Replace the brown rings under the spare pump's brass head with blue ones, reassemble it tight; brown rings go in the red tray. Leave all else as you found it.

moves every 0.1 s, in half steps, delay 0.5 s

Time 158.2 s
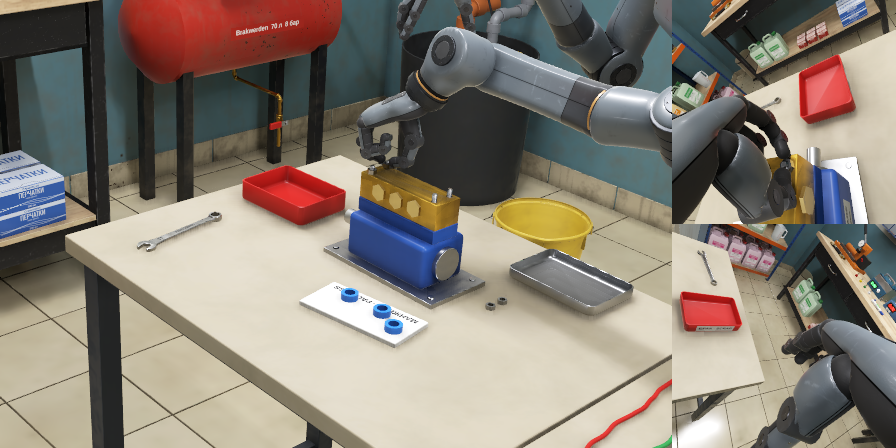C525 R546630732501600500400501501096t517487622i529606623m506607625r482607621e629646753 L523660648501600500597499474001t515467608i525443609m506456566r487460560e613615580

L497500499500588500500t501503500i500495500m500500504r500500504
L498498501502600499500m500500505r500500505e508436439
L498498501502602499500t501500500m500500505
L497498502503600501500r500500503
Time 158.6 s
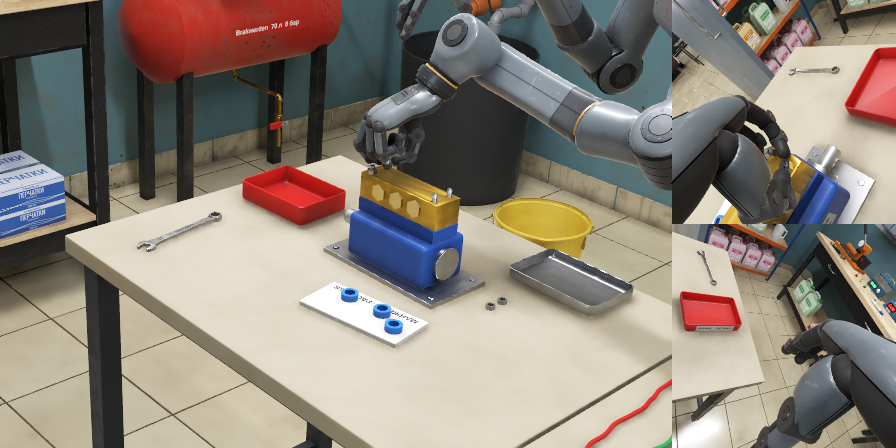C525 R546630732501600500400501501096t517487622i529606623m506607625r482607621e629646753 L523660648500600500595500530002t515468608i525442609m506456568r487460560e611625590

L497500502503598501500t501496500i500505500m500500502
L497498502503596501500t501495500
L498498504502598499500i499505500
L500498504502600499500i499505500
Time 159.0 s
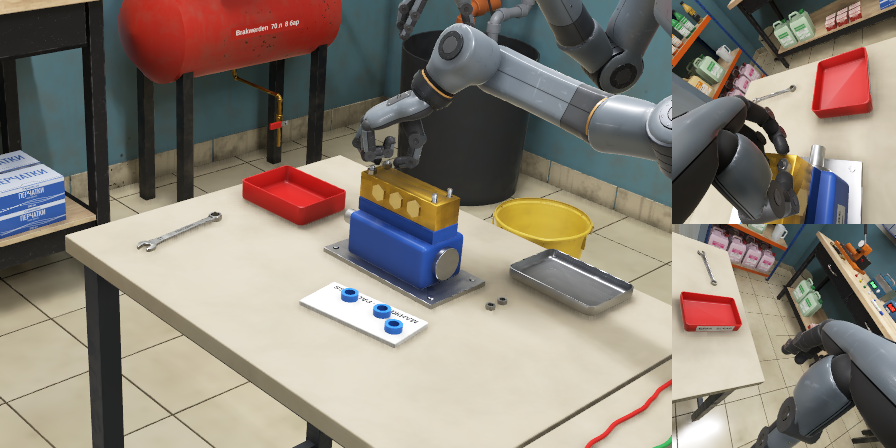C525 R547630732500600500400501501096t517487622i529606623m506607625r482607621e630646753 L523661648501600499597499475009t516472608i525437609m506456571r487460564e613616581

L501496506503590501500t500502499i500502499
L500496504503554501500t501495497i500508495m500500498r500500498
L501498502502508499500t502487493i499513491m500500497r500500497
L502500499499452498500t502485493i499512492
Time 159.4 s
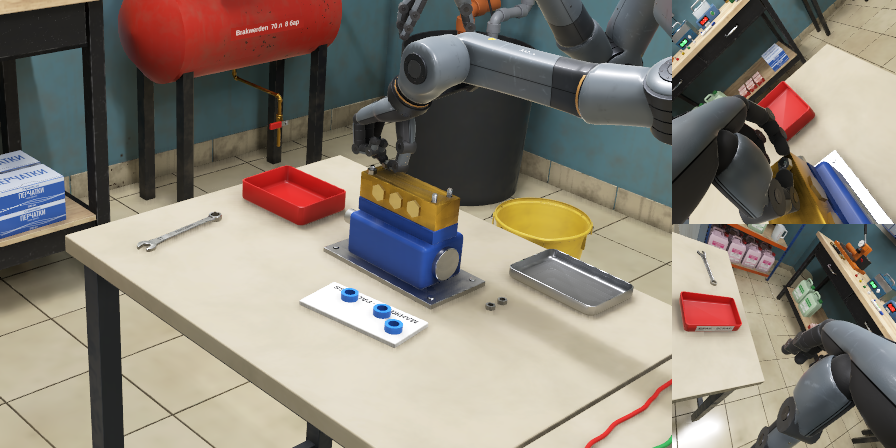C525 R546630732500600500400500501096t517487622i529606623m506607625r482607621e629646753 L522661648500600499556499417004t517469608i525440609m506456575r487460567e607603577

L502500496497414499500t502488494i499510494m500500497r500500497
L502502496500402500500t503485493i499513492m500500497r500500497e556508461
L503502498500402500500t504483492i499515491m500500497e558538479
L503500498500404500500t504482491i499516490m500500497r500500497
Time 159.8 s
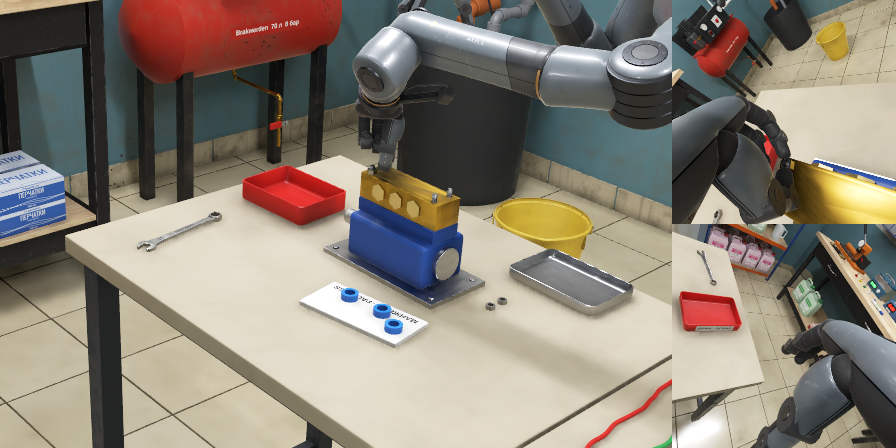C525 R546630732501600500400501501096t517487622i529606623m506607625r482607621e629646753 L522661649499600500500500400002t518468607i525443608m506456574r487460566e597602584

L504502500500402500500t504481491i499517490m500500497
L504502500501400502500i499517489m500500497r500500497
L505502501501398502500t503486493i499513492
L505502501500398500500t501495497i499505497m500500501r500500501
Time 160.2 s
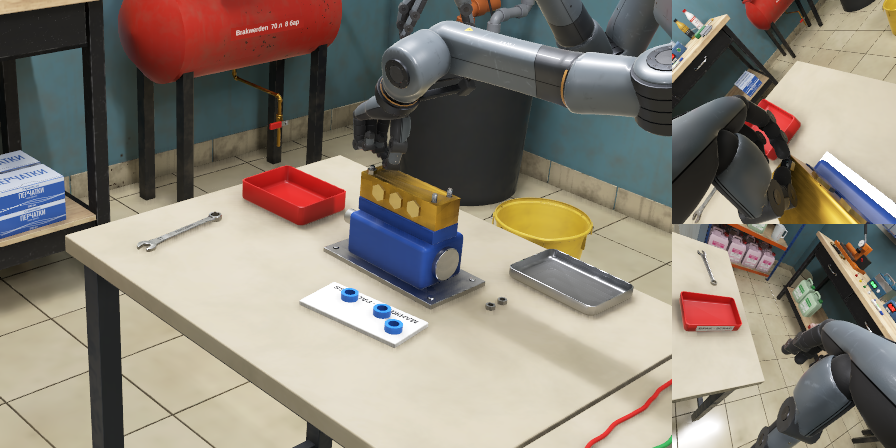C525 R546630732501600500400501501096t517487622i529606623m506607625r482607621e629646753 L522660648500600499541499409001t516467607i525444608m506456571r487460563e605602577

L504502502500404500500t500501500i500500499m500500502
L504502502500438500500t500502500i500499500
L502502503498476501500t501503500i500497500
L500500500498494501500t500503500i500497500
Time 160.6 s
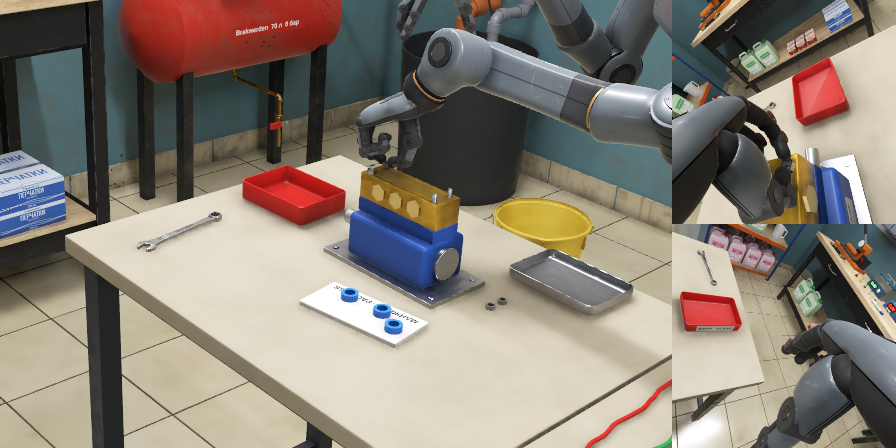C525 R546630732501600500400501501096t517487622i529606623m506607625r482607621e629646753 L522660647501600500594499466000t516466608i525443609m506456567r487460559e613614579

Lt501505500i501494500m500500501r500500501
L500500500t501503500m500500504r500500504
Lm500500505r500500505
Lm500500505
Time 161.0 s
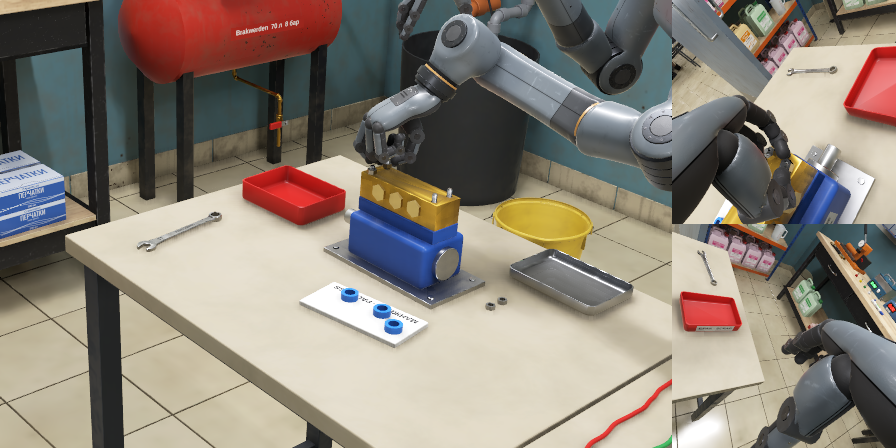C525 R546630732501600500400501501096t517487622i529606623m506607625r482607621e629646753 L523660648500600501596499529001t516467607i525443609m506456568r487460560e611625590

Lr500500503
L500500500500524500500m500500502
L498500501500564500500
L497500499502590499500
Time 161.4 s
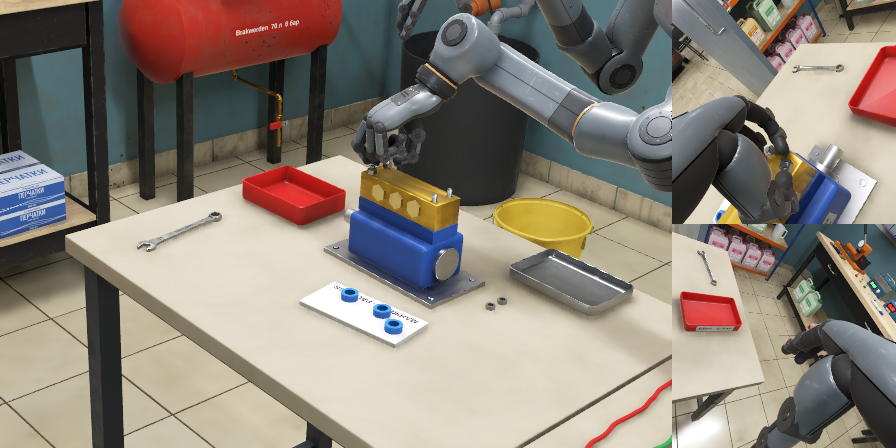C525 R546630732501600500400501501096t517487622i529606623m506607625r482607621e629646753 L523660647500600500595500531008t517471607i525437609m506456569r487460561e611625591

L497498499502600499500
L498498501503602501500
L497498502503600501500
L497498502503596501500t500495500i499505500
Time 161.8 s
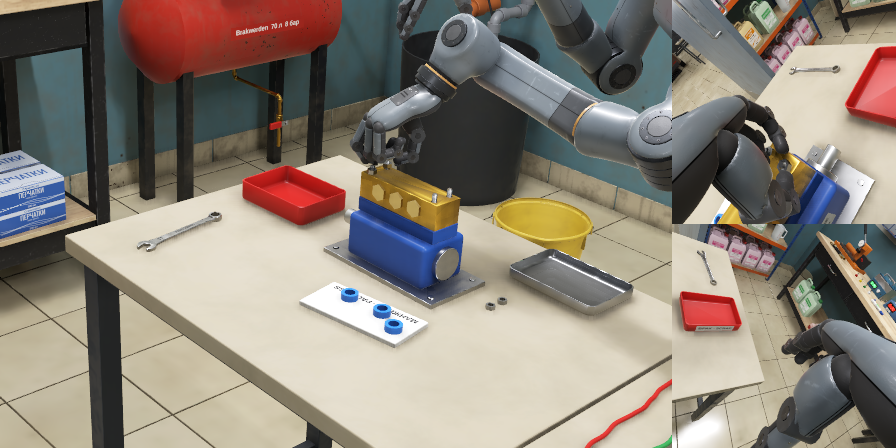C525 R546630732501600500400501501096t517487622i529606623m506607625r482607621e629646753 L523660648500600500597500525009t517472607i525436609m506456574r487460566e611624590

L497498502500596500500
L499498503500598500500i499505500
L500496504503600501500i499505500
L500496504504586500500t501501500i500502499
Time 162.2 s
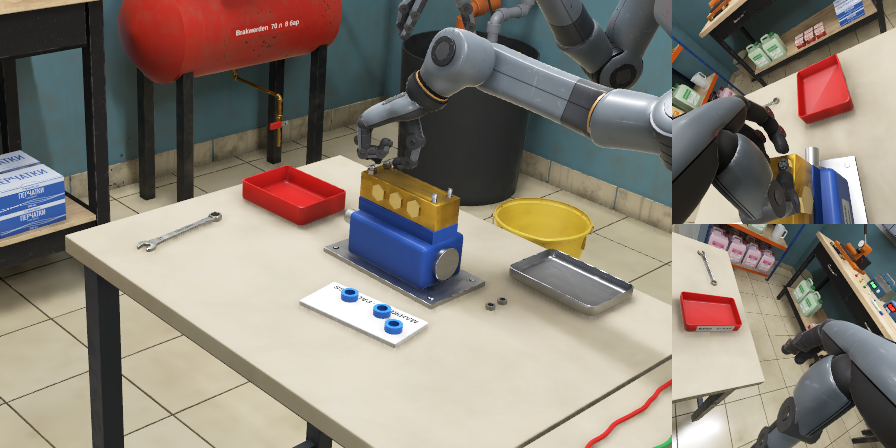C525 R547630732500600500400500501096t517487622i529606623m506607625r482607621e629646753 L523661648501600499590499455009t517472607i525436609m506456575r487460566e613613579

L500496504503550498500t501494497i499508495m500500498r500500498
L500498500501502497500t502487493i499513491m500500497r500500497
L501500497499448498500t503483491i499515490
L500500496498412501500t503483491m500500497r500500497
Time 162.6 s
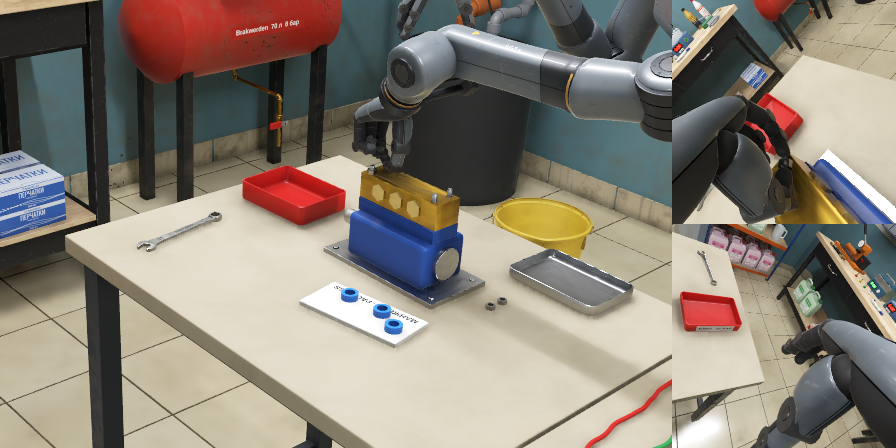C525 R546630732500600500400500501096t517487622i529606623m506607625r482607621e629646753 L522661648500600498539498408003t517468607i525441609m506456575r487460566e604603579

L502500496498402501500t503481490i499517490m500500497r500500497e557510463
L503500498500402500500m500500497e557538482
L503500498500400500500m500500497r500500497
L503500498501398502500
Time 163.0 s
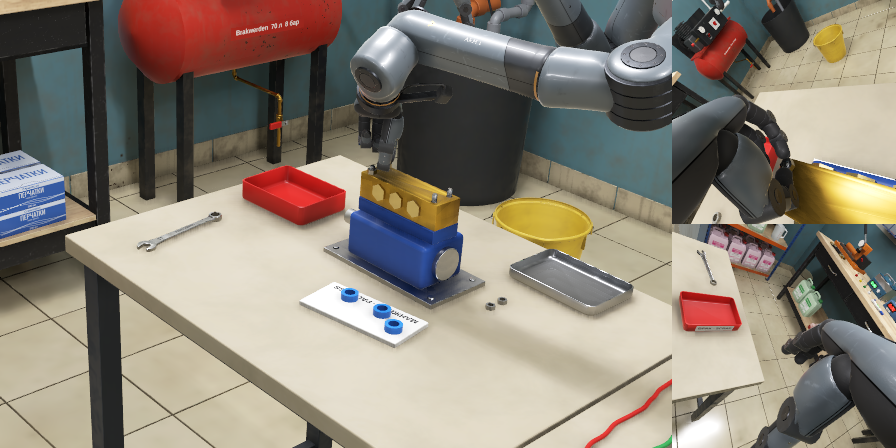C525 R546630732501600500400501501096t517487622i529606623m506607625r482607621e629646753 L522660649500600500503500400002t517468607i525443608m506456573r487460565e598603584

L503500498501398502500m500500497r500499497
L503500498500398500500t504487494i499511493m500500499r500500499
L504500500500398500500t501497499i500503499m500500501r500500501
L504500500498410501500t500501500i500499500
